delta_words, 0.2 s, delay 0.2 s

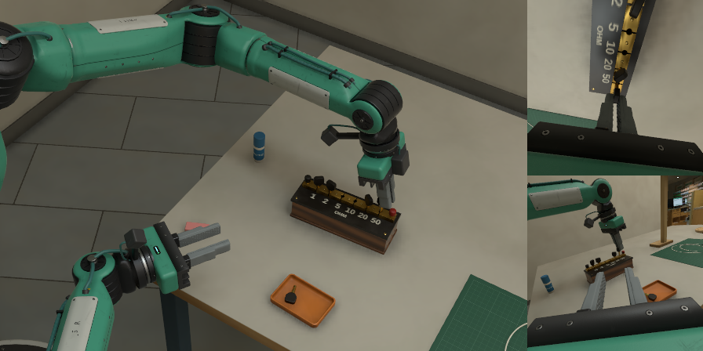R -53 1000 819, 90 0 44, 44 -2 -90, 30. L 252 1042 953, 22 97 -12, 48 0 88, 7. Camera 1942, 2 72 70, 100 -2 0

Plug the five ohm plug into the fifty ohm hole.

R right 0 tipaway 0 L down 9 tipaway 0 close 7
